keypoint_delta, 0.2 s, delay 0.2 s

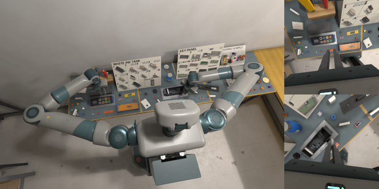R 363 1148 492, 4 100 3, 70 -1 -71, 8. L -304 1005 428, 0 100 1, 99 0 16, 16. Base. Camera 1265, -1 92 38, 100 1 0

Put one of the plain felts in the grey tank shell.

R436499511499499498496499524 L501499499500501500500501500 B500500500
